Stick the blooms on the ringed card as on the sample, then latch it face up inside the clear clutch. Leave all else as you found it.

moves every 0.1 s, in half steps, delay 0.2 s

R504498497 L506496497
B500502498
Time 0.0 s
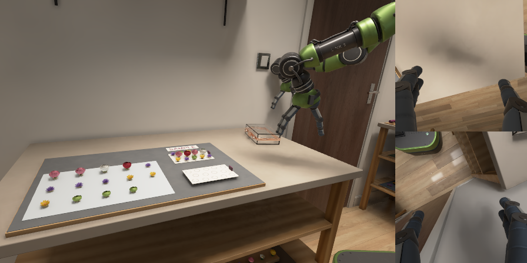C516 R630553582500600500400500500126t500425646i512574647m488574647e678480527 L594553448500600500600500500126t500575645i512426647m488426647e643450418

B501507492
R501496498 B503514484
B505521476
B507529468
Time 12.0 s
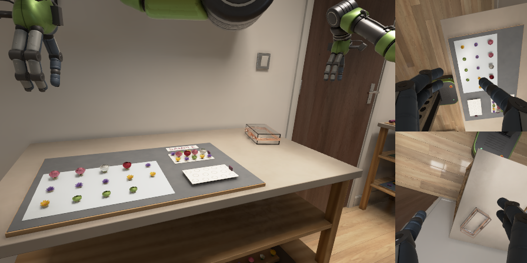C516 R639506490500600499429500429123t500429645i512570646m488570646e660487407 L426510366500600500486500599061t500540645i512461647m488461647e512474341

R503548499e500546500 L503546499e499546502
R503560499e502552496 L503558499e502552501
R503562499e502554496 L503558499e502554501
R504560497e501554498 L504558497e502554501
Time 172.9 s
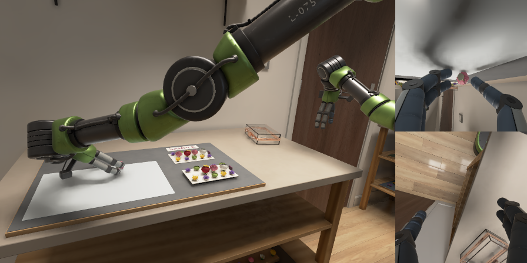C516 R639553490500600499429500429123t500429645i512570646m488570646e660535407 L439575412553562559429494570033t500526646i512476647m488476647e501509351

L498488495
L491474484
L487464482497502505500
L494464486491506513500i500501500
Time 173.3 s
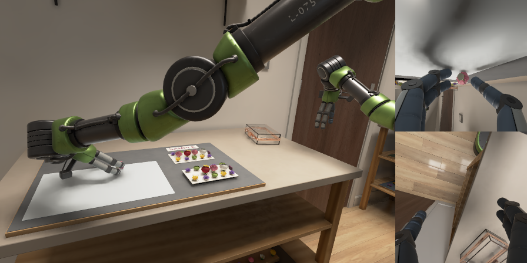C516 R639553490500600499429500429123t500429645i512570646m488570646e660535407 L439575412553562559429494570033t500526646i512475647m488475647e501509351

L506470497481512524500
L517476507472516535500
L523480512467520541500
L527484517465522545500
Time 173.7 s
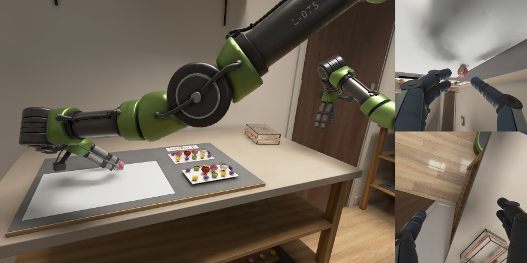C516 R639553490500600499429500429123t500429645i512570646m488570646e660535407 L437570410550568554431493572033t500526646i512475647m488475647e504512350

L526486519464522546500
L528488520464522546500
L529488518464522546500
L529490518464522546500
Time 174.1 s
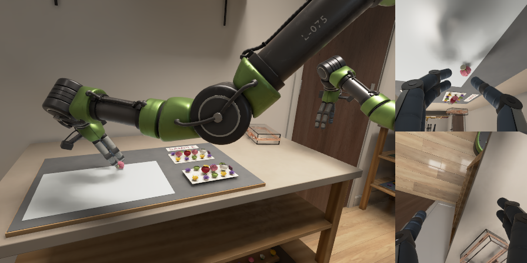C516 R639553490500600499429500429123t500429645i512570646m488570646e660535407 L440568412536587533443492581033t500526646i512476647m488475647e514520354

L527490517466520543500
L526490516469518538500
L519492510478514529500
L513496505487508516500
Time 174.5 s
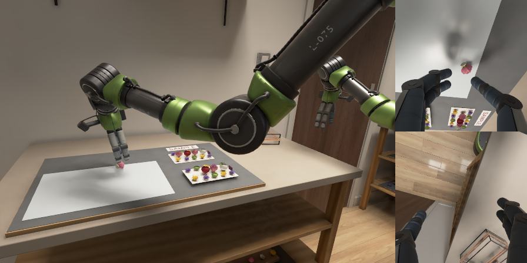C516 R639553490500600499429500429123t500429645i512570646m488570646e660535407 L444567415513599511455496589033t500526646i512476647m488475647e523526358

hold
L503498499
hold
hold
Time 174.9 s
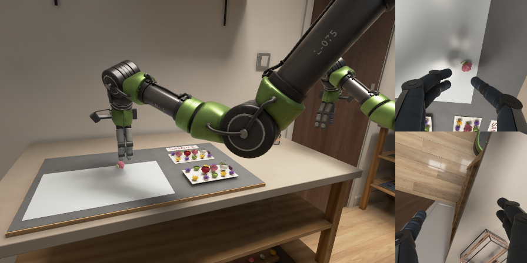C516 R639553490500600499429500429123t500429645i512570646m488570646e660535407 L446566416500600500461500592033t500526646i512476647m488475647e528528360

L501502507491488509500
L498506512480476516500
L497510519469466524500
L496510520465460527500
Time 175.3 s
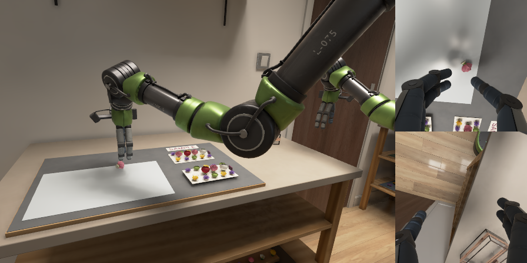C516 R639553490500600499429500429123t500429645i512570646m488570646e660535407 L446566416500600499459501591033t500526646i512476647m488475647e528528360

L496510520464460529500
L496514516467462528500
L494518508475472521500
L493526501486484513500
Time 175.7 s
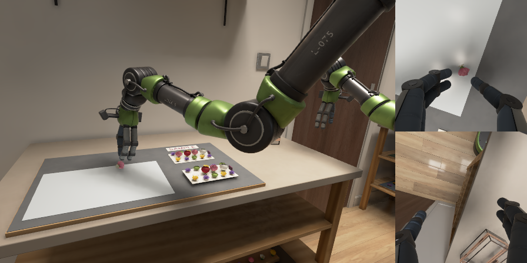C516 R639553490500600499429500429123t500429645i512570646m488570646e660535407 L445568419488597479440510579033t500526646i512476647m488475647e531527366

L492532494494492506500
L495534488
L497524489
hold
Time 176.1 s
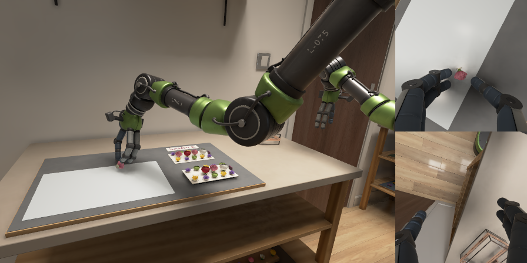C516 R639553490500600499429500429123t500429645i512570646m488570646e660535407 L443573420483593467429512570033t500526646i512476647m488475647e531526370

hold
hold
Lt500496500i500505500m500505500
Lt500495500m500506500
L504498497t500495500i500505500m500506500
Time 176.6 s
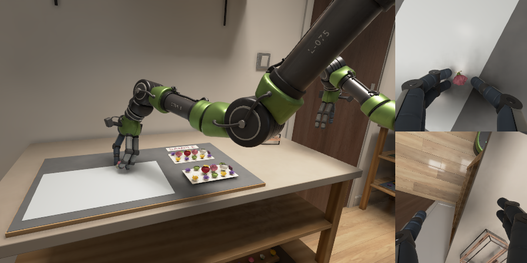C516 R639553490500600499429500429123t500429645i512570646m488570646e660535407 L443576418483593467429512570033t500526646i512476647m488475647e531526369

Lt500495500i500505500m500506500
Lt500495500i500505500m500506500
Lt500495500i500505500m500506500
L501496498t500499499i500501499m500502499
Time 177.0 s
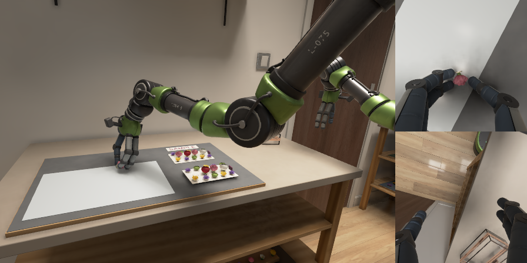C516 R639553490500600499429500429123t500429645i512570646m488570646e660535407 L443576418483593467429512570022t500520646i512481647m488481647e532526369

L501492498t500496498i500503498m500503498
L501482498
L503474499t500495499i500504499m500504499
L503478499
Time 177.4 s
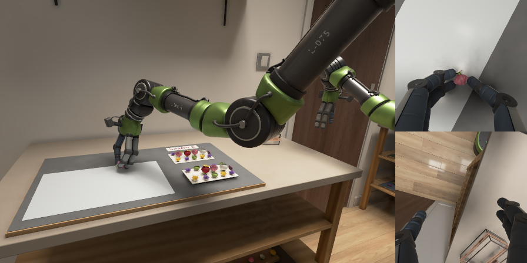C516 R639553490500600499429500429123t500429645i512570646m488570646e660535407 L443576418483593467429512570019t500519646i512483647m488484647e532526369

L503486499
hold
hold
hold
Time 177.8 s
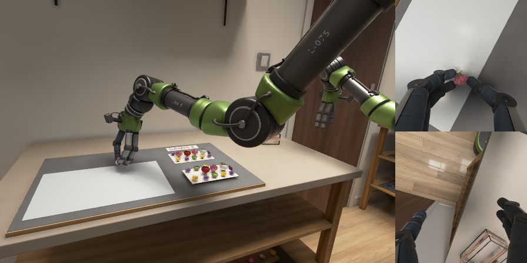C516 R639553490500600499429500429123t500429645i512570646m488570646e660535407 L443572418483593467429512570017t500518646i512483646m488484647e531526369

L500484496505504496500
L498472492510508490500
L494472490520514484500
L495482488525518479500
L495490488529520475500
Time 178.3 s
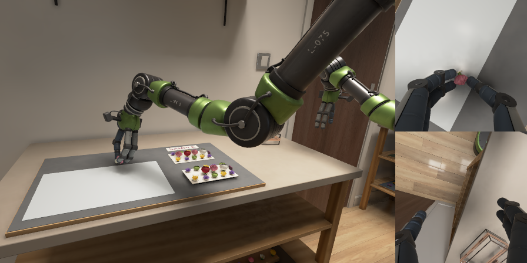C516 R639553490500600499429500429123t500429645i512570646m488570646e660535407 L443571418484594469431512571017t500518646i512484646m488484647e531526369

L497494489532520474500
L497496489532520474500
L497498489532520474500
L495498488532522474500
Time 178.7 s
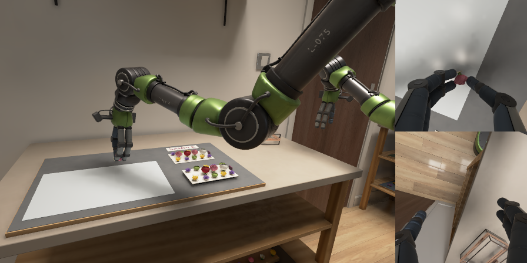C516 R639553490500600499429500429123t500429645i512570646m488570646e660535407 L442569417495599485440509580017t500518646i512484646m488484647e527526365

L495498488532522474500
L495500488532522474500
L495500488532520474500
L496500491532520474500
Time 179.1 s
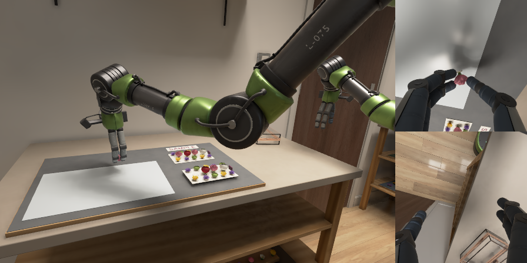C516 R639553490500600499429500429123t500429645i512570646m488570646e660535407 L441569415509600503452502588016t500518646i512484646m488485647e522524361

L496502491531518476500
L498508492526514482500
L498516490516510488500
L499526493
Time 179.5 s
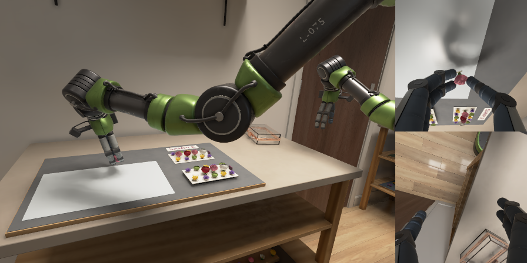C516 R639553490500600499429500429123t500429645i512570646m488570646e660535407 L440569414526595518462492592016t500518646i512484646m488485647e514519358

L502528496
L504522497502500501500
L503510499
hold
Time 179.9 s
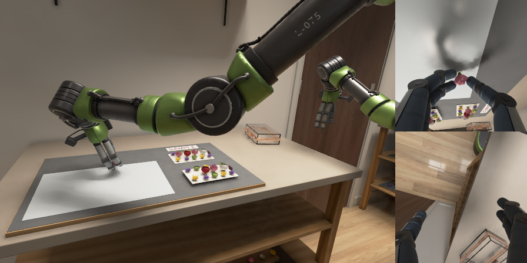C516 R639553490500600499429500429123t500429645i512570646m488570646e660535407 L440573413532592524466488593016t500518646i512484646m488485647e510516357

hold
hold
Lt500498500i500501500m500502500
Lt500501500i500501500m500501500
Lt500502500i500498500m500498500
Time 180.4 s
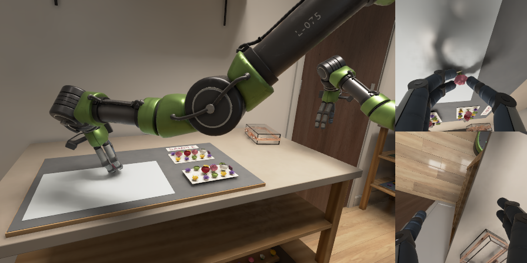C516 R639553490500600499429500429123t500429645i512570646m488570646e660535407 L440575413531592524466487593016t500518646i512484646m488485647e510517357

Lt500503500i500497500m500497500
Lt500504500i500495500m500495500
Lt500506500i500493500m500492500
hold
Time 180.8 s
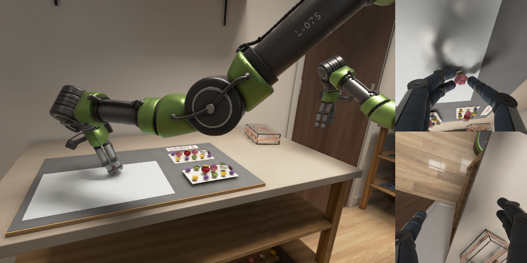C516 R639553490500600499429500429123t500429645i512570646m488570646e660535407 L440575413531592524465487593020t500520646i512482647m488483647e510517357

hold
Lm500498499
hold
hold
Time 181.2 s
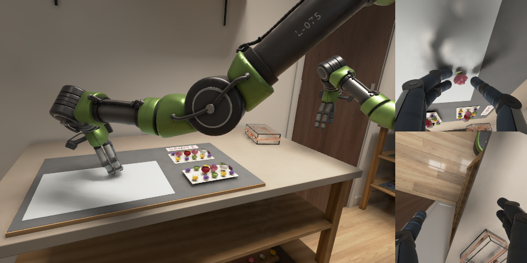C516 R639553490500600499429500429123t500429645i512570646m488570646e660535407 L440575413531592524465487593032t500526646i512476647m488476647e510517357

Li500498500
L500488496
L495470493
L497456494495500504500i500499500
L504452497489498512500i500501500
L521464507479496523500
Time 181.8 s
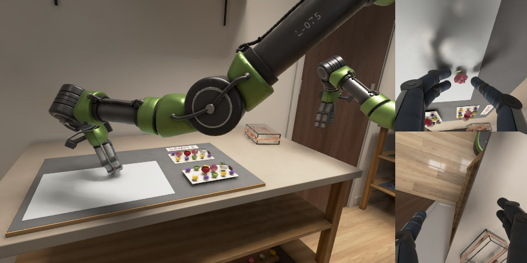C516 R639553490500600499429500429123t500429645i512570646m488570646e660535407 L439574413532592524465487593033t500526646i512475647m488475646e510517356

L535474514470492534500
L544484519467490541500
L542488518468490539500
L534492513474492532500
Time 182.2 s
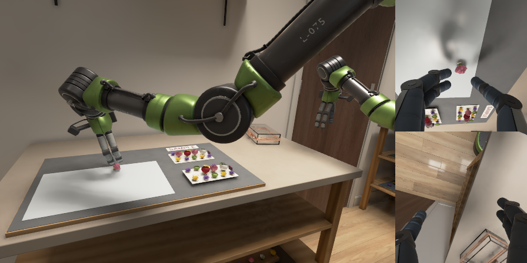C516 R639553490500600499429500429123t500429645i512570646m488570646e660535407 L441567413521597515465493593033t500526646i512475646m488475646e516521358

hold
L508496502
hold
hold
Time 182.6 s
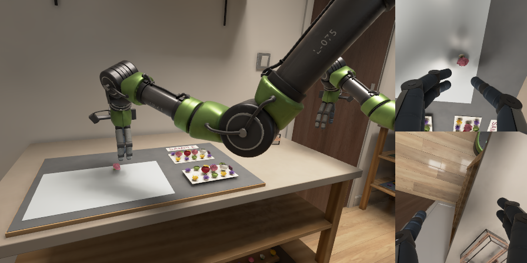C516 R639554490500600499429500429123t500429645i512570646m488570646e660535407 L446566416501600500461500592033t500526646i512475646m488475646e528528360

hold
L498500499495488509500
L494504499491476518500
L491508500486464526500
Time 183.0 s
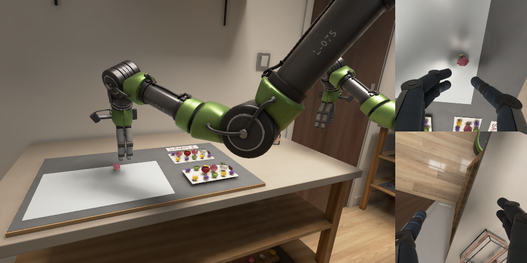C516 R639553490500600499429500429123t500429645i512570646m488570646e660535407 L446566416500600500460500592033t500526646i512475646m488475646e528528360

L488508501482458529500
L490510502482456529500
L491510500484460526500
L492518498490474519500
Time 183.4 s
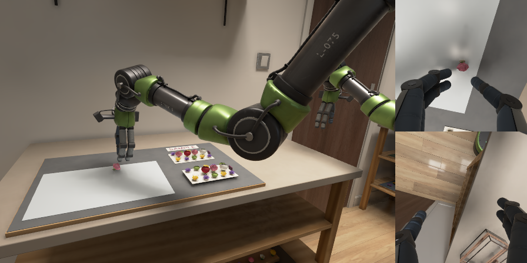C516 R639553490500600499429500429123t500429645i512570646m488570646e660535407 L444568416489599492445501584033t500526646i512475646m488475646e532530361

L489526494
L490534493
L491534491
L497524494
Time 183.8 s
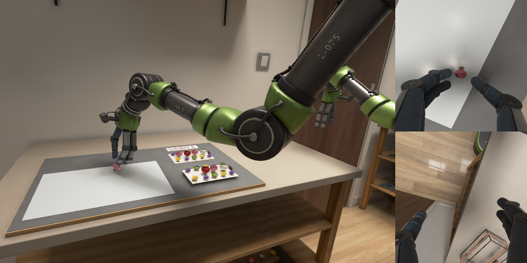C516 R639553490500600499429500429123t500429645i512570646m488570646e660535407 L442570415480596482431499572033t500526646i512475646m488475646e535530363

hold
hold
hold
hold
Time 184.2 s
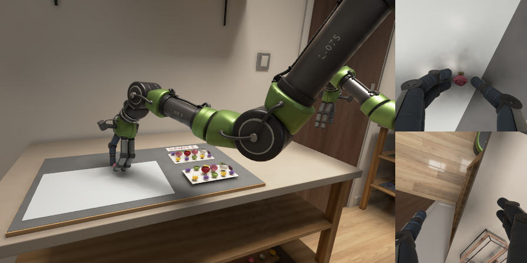C516 R639553490500600499429500429123t500429645i512570646m488570646e660535407 L441575415479596482431499572033t500526646i512475646m488475646e535531362

L501498498500498500500t500494499i500505500m500504500
hold
Lt500494500i500505500m500504500
Lt500496500i500505500m500504500
Lt500496500i500505500m500504500
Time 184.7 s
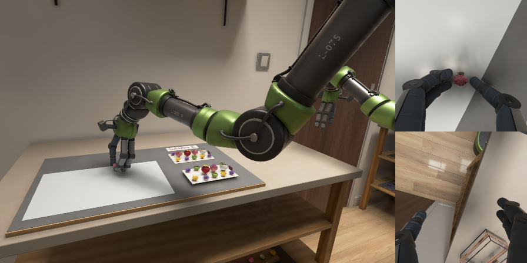C516 R639553490500600499429500429123t500429645i512570646m488570646e660535407 L441575414480596482430499572027t500522645i512478647m488478646e535530362

L501496498t500495500i500505500m500504500
L501494498t500501500i500499500m500504500
L501490498t500501500i500499500m500502500
L503482499t500496498i500504498m500502499
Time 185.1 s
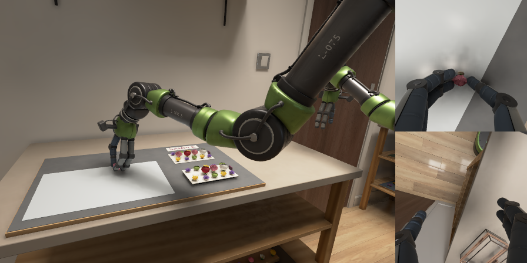C516 R639553490500600499429500429123t500429645i512570646m488570646e660535407 L441575414480596482430499572020t500518646i512482647m488481646e535530362

L503476499m500501499
L503478499
hold
hold
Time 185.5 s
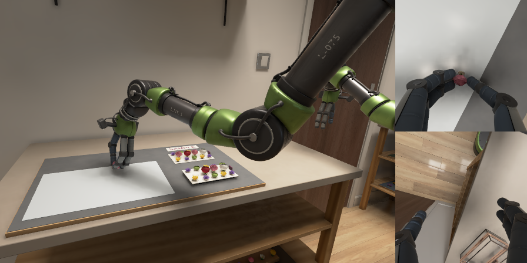C516 R639553490500600499429500429123t500429645i512570646m488570646e660535407 L441573414480596482430499572018t500518645i512482646m488483646e535530362

hold
hold
hold
L502484496505500496500
L500472496509500491500
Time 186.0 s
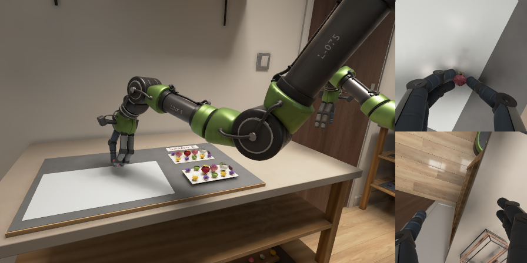C516 R639553490500600499429500429123t500429645i512570646m488570646e660535407 L441572414480596482430499572018t500517645i512482646m488483646e534530362

L498472495519498481500
L498482495526498473500
L497492494530500469500
L497498494531500467500
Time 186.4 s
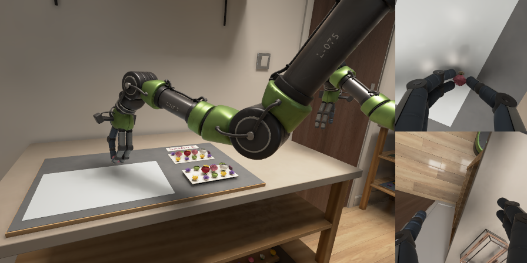C516 R639553490500600499429500429123t500429645i512570646m488570646e660535407 L440569414486598488430499571017t500517645i512482646m488483646e533530362

L497498494532500465500
L498498492532500465500
L498498492532500465500
L499500493532500465500
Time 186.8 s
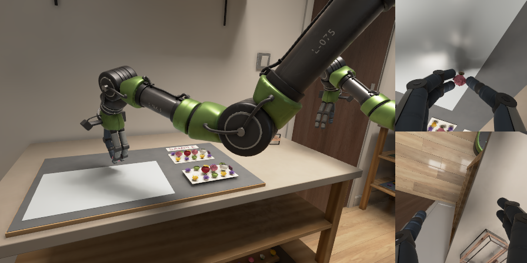C516 R639553490500600499429500429123t500429645i512570646m488570646e660535407 L440569414506600506430500571017t500517645i512482646m488483646e526527360

L498500495532500465500
L498502495531500467500
L497502494531500467500
L498504495529500468500
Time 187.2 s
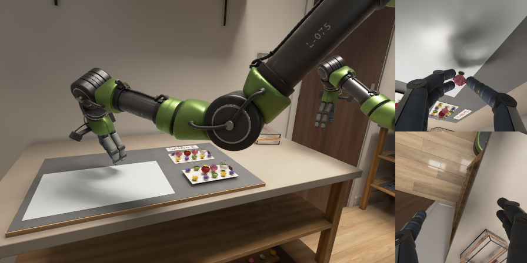C516 R639553490500600499429500429123t500429645i512570646m488570646e660535407 L440569413526594524430502571017t500517645i512482646m488483646e519524357

L498508495522500476500
L500518496
L504528497
L503530499503500499500
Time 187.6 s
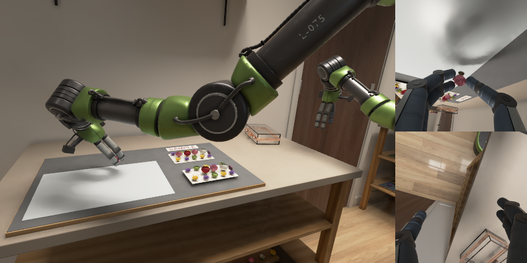C516 R639553490500600499429500429123t500429645i512570646m488570646e660535407 L440570413542583537430503572017t500517645i512482646m488483646e512519355

L503522499
hold
hold
hold
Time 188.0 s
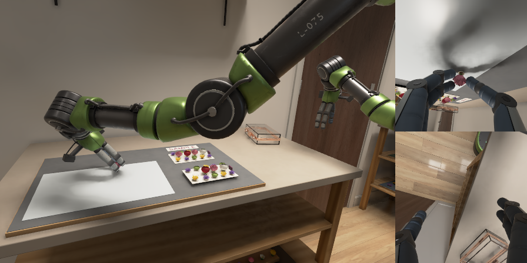C516 R639553490500600499429500429123t500429645i512570646m488570646e660535407 L440575413543582538431503572017t500517645i512482646m488483646e510517354

hold
L503498499t500499500i500503500
Li500501500
Lt500501500i500499500m500499500
Lt500502500i500497500m500497500
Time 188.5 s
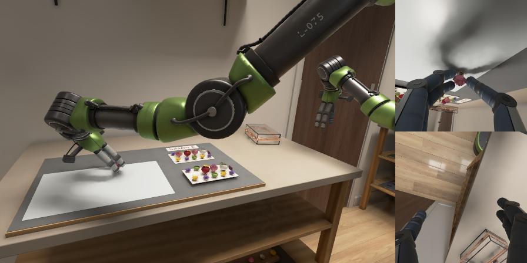C516 R639553490500600499429500429123t500429645i512570646m488570646e660535407 L440575413543582539431503572018t500517645i512482647m488483646e510517354

Lt500504500i500496500m500496500
Lt500505500i500495500m500495500
Lt500505500m500496500
Lt500504500i500497500m500497500
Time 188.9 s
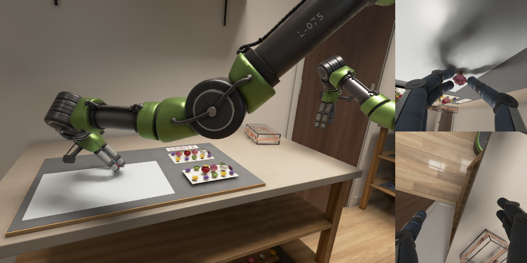C516 R639553490500600499429500429123t500429645i512570646m488570646e660535407 L440575413543582539431503572023t500520645i512479647m488480646e510517354

Lt500503500
hold
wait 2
L501494498
L497480494
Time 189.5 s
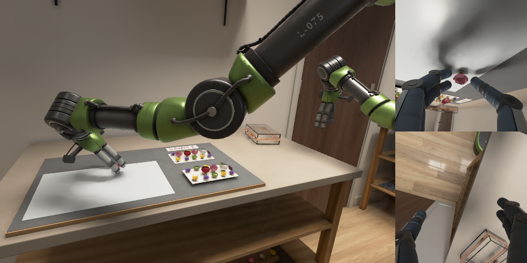C516 R639553490500600499429500429123t500429645i512570646m488570646e660535407 L440575413543582538431503572032t500525645i512476647m488476646e510517354

L492466489499500502500
L494458490496504507500
L501462494491510513500
L512470502485518524500
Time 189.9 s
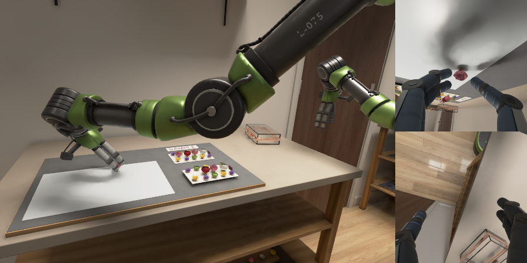C516 R639553490500600499429500429123t500429645i512570646m488570646e660535407 L438572412542582538430502572032t500525645i512476647m488476646e510517354

L520478509478524533500
L526484514474528540500
L532488517473530542500
L532490517474532545500
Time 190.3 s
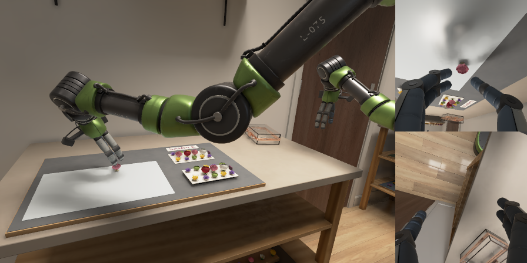C516 R639553490500600499429500429123t500429645i512570646m488570646e660535407 L440568412533591526438500579032t500525645i512476647m488476646e513519355

L532492517475530543500
L529492513477528540500
L526494511479522532500
L517494507487514520500
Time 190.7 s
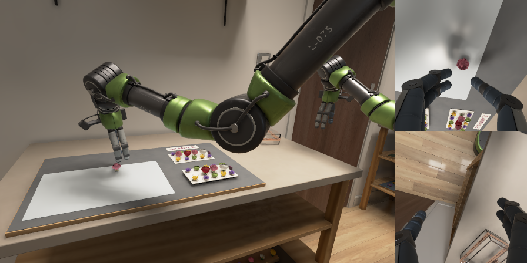C516 R639553490500600499429500429123t500429645i512570646m488570646e660535407 L444567415511599508453498588032t500525645i512476647m488476646e522525358

hold
hold
hold
L486502492t500497501i500503500m500502501
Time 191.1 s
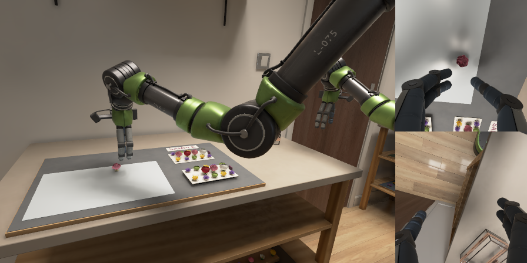C516 R639553490500600499429500429123t500429645i512570646m488570646e660535407 L446566416500600500461500592032t500525645i512476647m488476646e528528360

L470508488t500498500i500503499m500502500
L466520487t500498500i500502500
L473532490t500497499i500503499m500503499
L488538493t500499500i500501500m500501500
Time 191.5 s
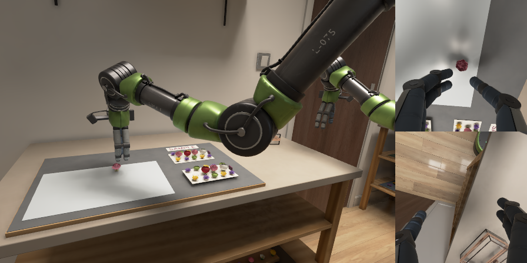C516 R639553490500600499429500429123t500429645i512570646m488570646e660535407 L443567415500600500461500592028t500523646i512478646m488478647e527527360

L496536495
L501524498
L503512499i500499500
hold
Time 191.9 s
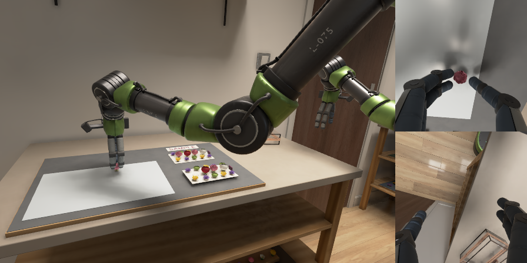C516 R639553490500600499429500429123t500429645i512570646m488570646e660535407 L440573414500600500461500592026t500522645i512479646m488479646e524526360

hold
hold
Lt500496500i500503500m500504500
Lt500495500i500504500
Lm500505500
